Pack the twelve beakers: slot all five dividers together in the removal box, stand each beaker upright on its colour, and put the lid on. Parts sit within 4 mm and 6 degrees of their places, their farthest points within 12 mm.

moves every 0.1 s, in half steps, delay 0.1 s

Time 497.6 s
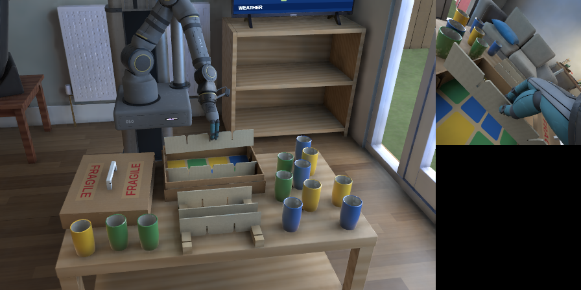C530 R496671555501600492515492401000t513534605i518545605m504545605e459567627

hold
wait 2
Ri499494498
R499498498
hold
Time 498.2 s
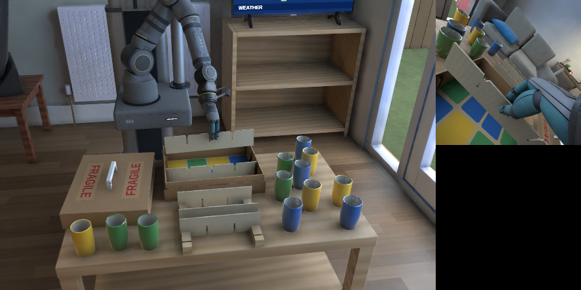C530 R496671555501600492515492401000t513534605i518545605m504545605e459567627

hold
Re497498495
Re492492484
Re487488471
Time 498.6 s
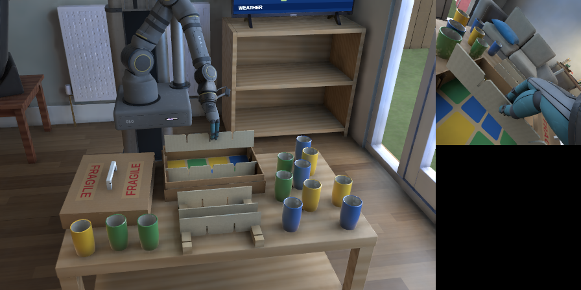C530 R496670555501600492515492401000t513534605i518546606m504545605e459567627

Re484484463
R497502499499496498500e487488471
R496506500499490498500e494494488
R494516501501490497500
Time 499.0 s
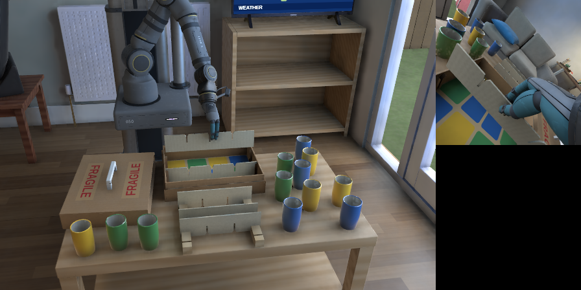C530 R496671555501600492515492401000t513534605i518546606m504545605e457565622

R494524501
R493522499501498497500
R490514498
R493508499499500503500
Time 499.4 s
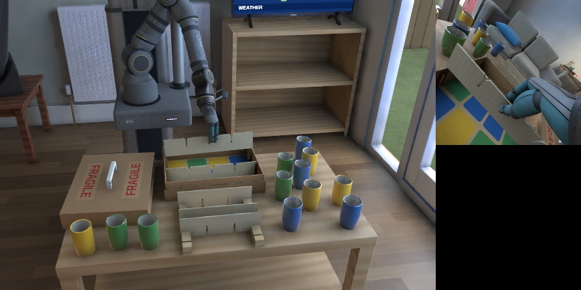C530 R495673555503600492519492402000t513534605i518546606m504545605e460567623

R497508499498500505500
R502508499499500507500
R502506499e511508504
R502504499e508506503
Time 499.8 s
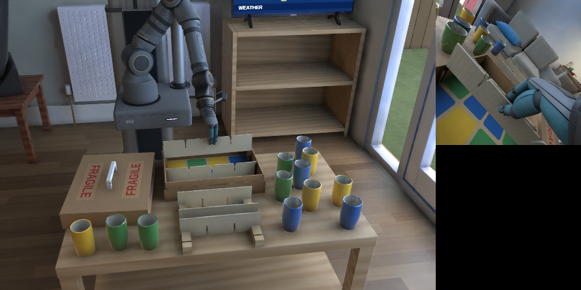C530 R494675555501600492520492402000t513534605i518546606m504545605e462568625

R502502499501500502500e504504504
R500500500e501502502
hold
hold
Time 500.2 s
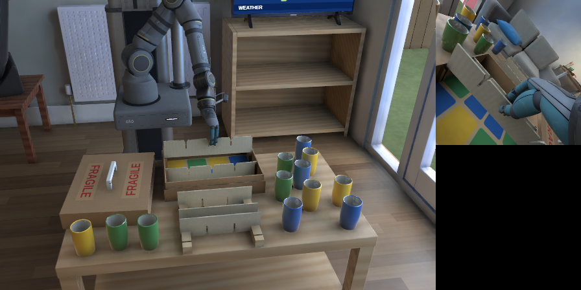C530 R495676555499600492520492402000t513534605i518546606m504545605e463569625

hold
Re498496492
Re490486471
Re481478449
Re472476436
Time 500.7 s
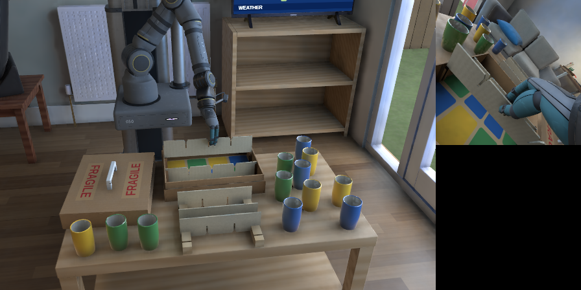C530 R495676556499600492520493402000t513534605i518546606m504545605e462568624

Re471478434
Re471484438
Re473488442
Rt500510496i500493497m500497498e475490446
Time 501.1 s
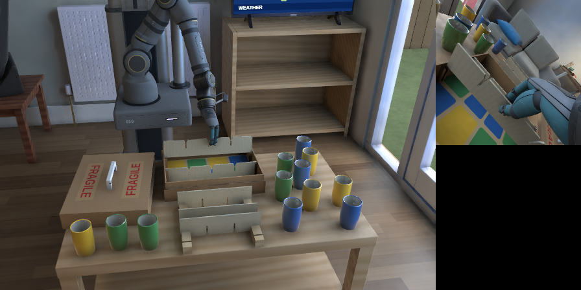C530 R495676556499600492520492402000t513534605i518546606m504545605e458565613

Re477494449
Re477496451
Re477498454
Re477500454
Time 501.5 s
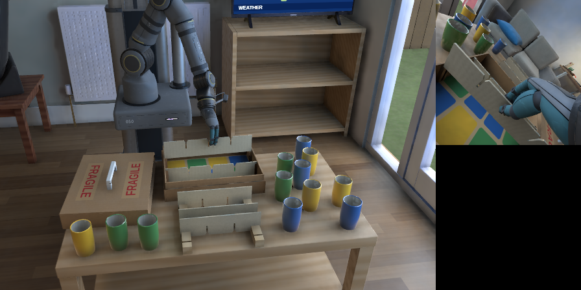C530 R495676556499600492520492402000t513534605i518545605m504546605e454563605

Re477502454
Re478504453
Re477506451
Re475508450
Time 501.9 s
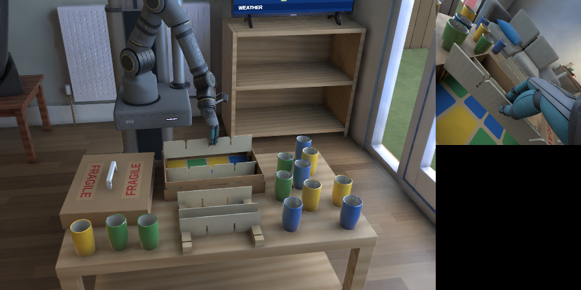C530 R495676556499600492520492402000t513534604i518545605m504546605e450563597

Re473510446
Re469514444
Re468518442
hold
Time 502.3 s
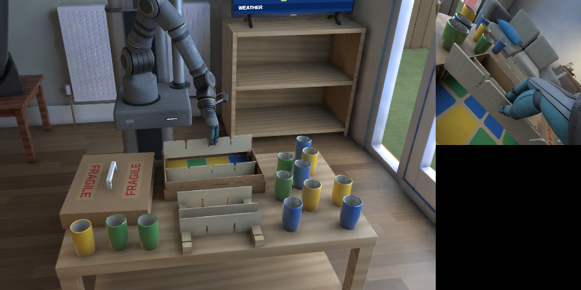C530 R495676556499600492520492402000t513534604i518545605m504546605e446565588

R499500498499498498500
R500518500501496497500e501516475
R497540499500498496500e511532456
R497562499e519550441
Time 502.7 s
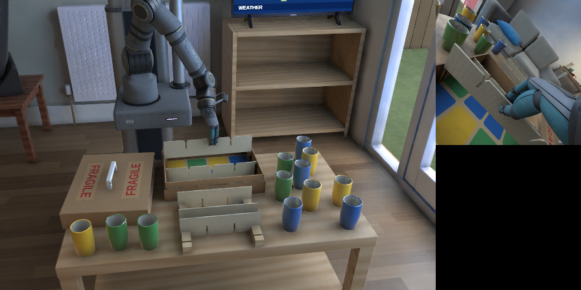C530 R495677555500600492520492402000t513534604i518545605m504545605e443567583

R497570499500500496500
R498564501502500499500
R498568501502500504500i499494498
R497554499t501503499i499497499m500499500
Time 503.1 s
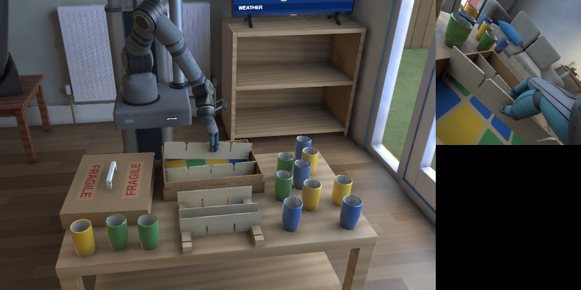C530 R495683555502600491521491403000t512535604i518545605m504545604e446573575

R497540499t500499500i500499500m500499500
Rt500498500i500501500m500501500
Rt500498500i500502500m500502500
Rt500498500i500502500m500503500
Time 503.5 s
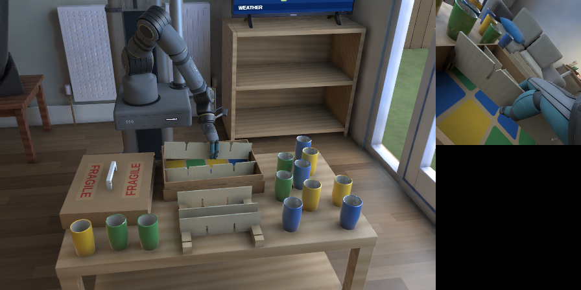C530 R495691555500600492521492402000t512533604i518546605m504546604e449579571

Rt500494500i500505499m500506500
Rt501492500i500508500m500508501
Rm500506501
hold
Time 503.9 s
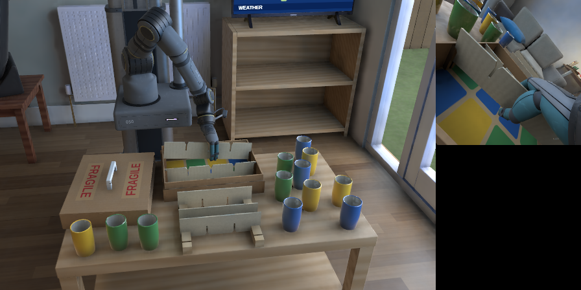C530 R495692555500600492521492402011t512528604i518551605m504552604e449579571

R500496500
R500484500
R499470498
R499458498
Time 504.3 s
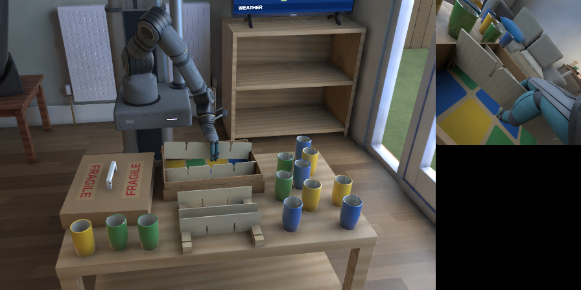C530 R495691555500600492521492402018t513524604i518555605m504555605e449578571

R497454499
R498452501
R497452499
R499454498
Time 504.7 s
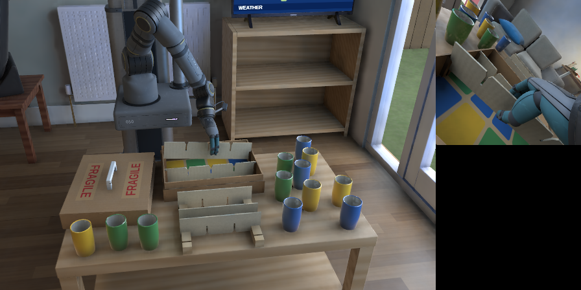C530 R495685555500600492521492403018t513524604i518555605m504555605e445573576

R499458498
R500472500
hold
hold
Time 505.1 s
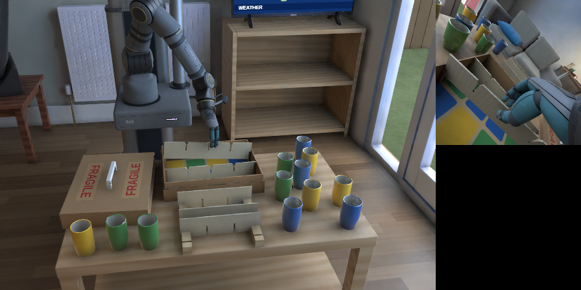C530 R495677555500600492521492403018t513524604i518555605m504555605e442567581

hold
R499498498
R502498495 B498499500
R504498491 B496498500
R506500486 B493497500
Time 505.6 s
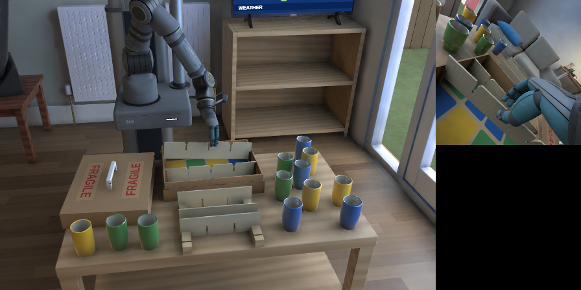C530 R495676555500600492521492402018t513524604i518555605m504555605e442567582

R510500479 B491496500
R512500476 B489496500
R515498472 B487495500
R518498469 B485494500
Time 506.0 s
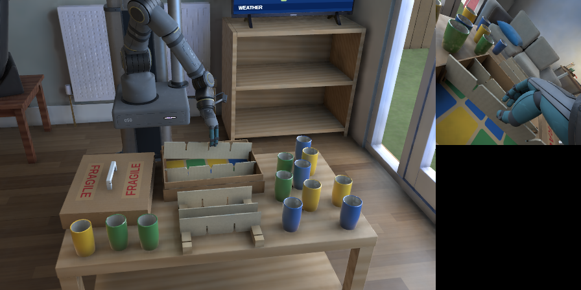C530 R494676556500600492521492402018t513524604i518555605m504555605e440568583

R517498467 B485494500
R517500467 B485494500
R517500467 B486494500
R514500470 B487495500
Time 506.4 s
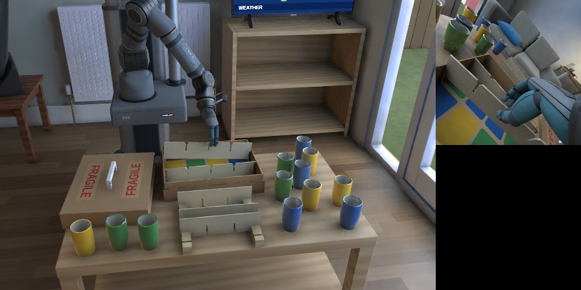C530 R494676556500600492521492402018t513524604i518555605m504555605e438570587

R514498475 B489496500
R512500480 B492497500
R508498485 B494497500
R504500489
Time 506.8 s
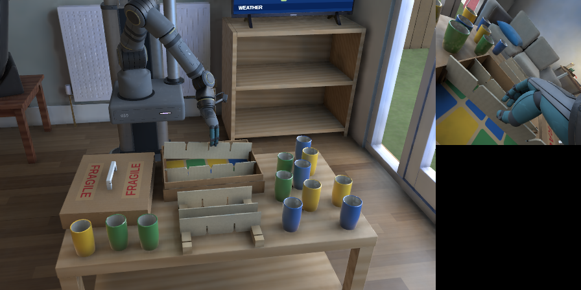C530 R495676556500600492521492402018t513524604i518555605m504555605e436572589

hold
hold
hold
hold
R480500497
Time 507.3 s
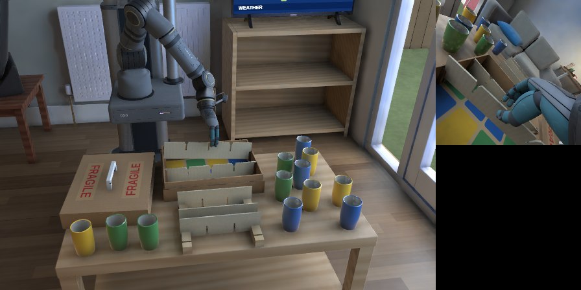C530 R495676555500600492521492402018t513524604i518555605m504555605e436572589

R461500493499502503500
R436500488498502505500
R421500486497502508500
R411498484497502508500
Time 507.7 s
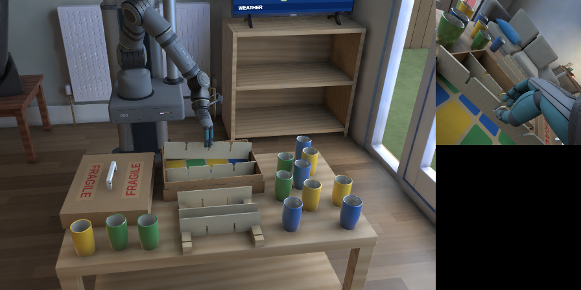C530 R490676554499600491520492402018t513524604i518555605m504555605e434570590

R407498484499502507500
R405500485499504507500
R407500484499504507500
R419500487496502506500
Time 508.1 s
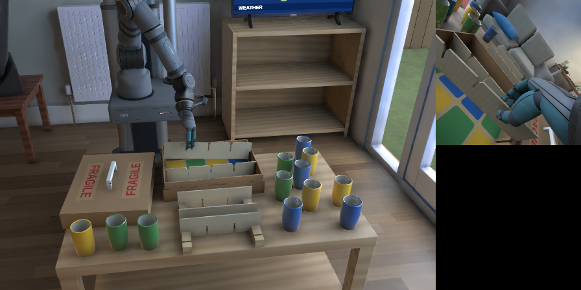C530 R473676551494599490519491402018t513524604i518555605m504555605e428566594

R434500489498502505500
R458500492
hold
hold
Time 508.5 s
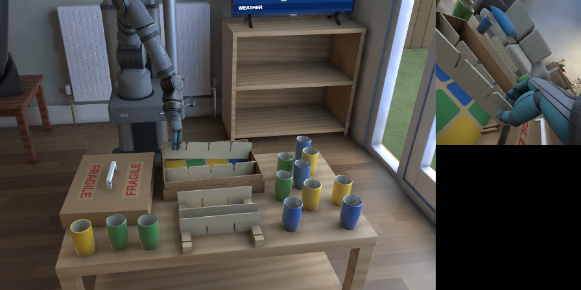C530 R462676549491599489518491402018t513524604i518555605m504555605e424564597

hold
hold
R500500500498500501500t500504500i500495500m500496500
hold
Ri500495500m500496500
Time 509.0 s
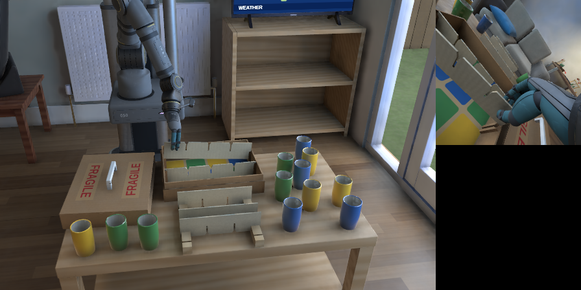C530 R462676549491599489518491402015t513526604i518553605m504553605e424564597

R498500501499500498500t500503500i499495500m500496500
Rt500503500i500495500m500496500
Ri500495500m500495500
Rt499503500i500494500m500495500
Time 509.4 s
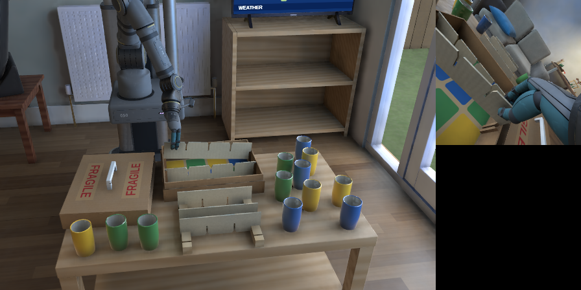C530 R462677549491599488518490402006t513529604i518547606m504548605e424564597

Rt499503500m500495500
Rt500503500m500496500
Rt501504499i499495498m500499499
R499500498t502514494i499489495m500497497
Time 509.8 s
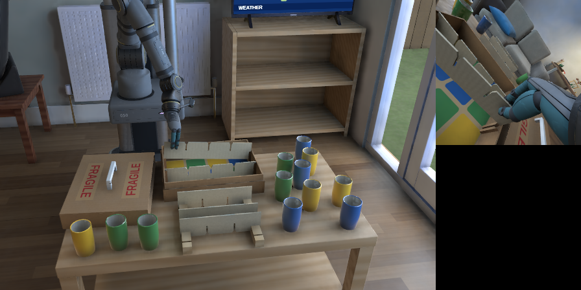C530 R462677549491599488518490402001t513531605i518544606m503544606e424564597

Rt503523489i498484492m500494496
Rt503525488i498483491m501493496
Rm501492496
R500502500
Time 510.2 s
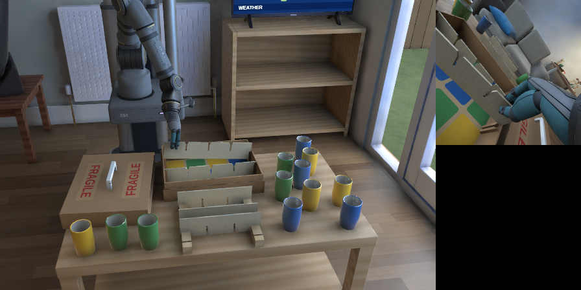C530 R462677549491599488518490402000t513533604i518542605m504543604e424564596

R498508501501500497500
R496514502502500495500
R494518501503502492500
R496520500503502492500
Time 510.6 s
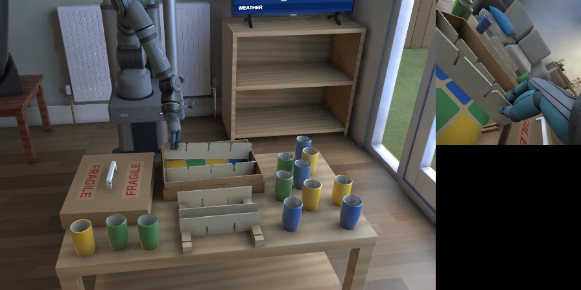C530 R462678549493599489518490402000t513533604i518542605m504543604e424565595

R496518500503502492500
R496518500504500494500
R496518500504500494500
R496518500504502494500
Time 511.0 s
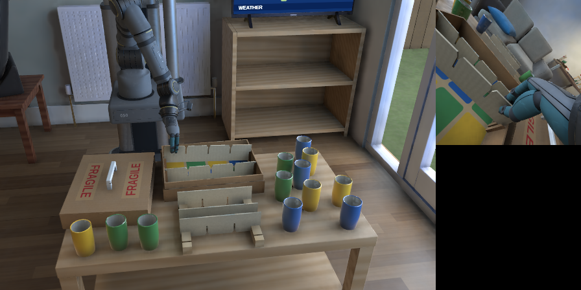C530 R461681550497600491517491402000t513533604i518542605m504543604e423566592

R494520501503502492500
R496522500
R496530500
R497534499
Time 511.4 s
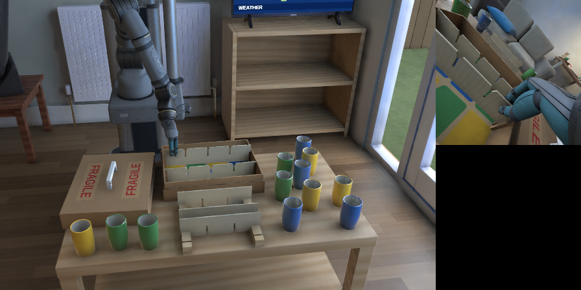C530 R461685550501600492516492402000t513533604i518542605m504543604e421569589

R498538501
R498532501
hold
hold
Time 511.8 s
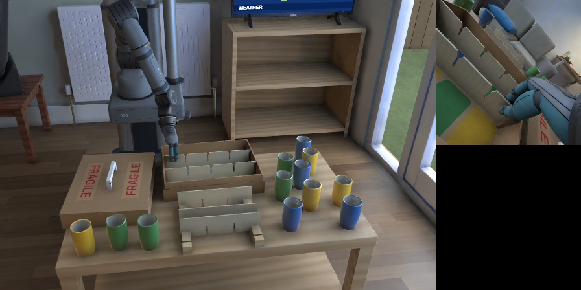C530 R460691550501600492515492402000t513533604i518542605m504543604e422574583

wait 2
R500500500t501513495i499491496m500497498
Rt499500500i500499500m500499500
Rt500499500i500501500m500501500
Rt500498500i500501500m500501500
Rt500499500i500502500m500502500
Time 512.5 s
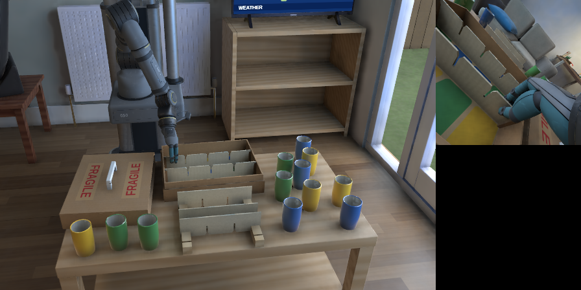C530 R460691550501600492516492402001t513531604i519544606m504544605e422575582

Rt500498500i500503500m500503500
Rt500492500i500512500m500509500
R499500498i499510499m500509500
Rt500495500
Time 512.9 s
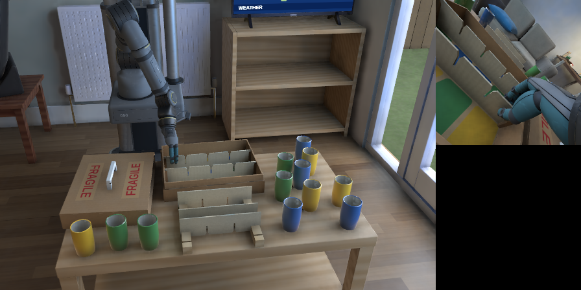C530 R460691550501600492516492402011t513526604i519550606m504550605e422575582

Ri499503500
R500494500
R500478500
R498456501
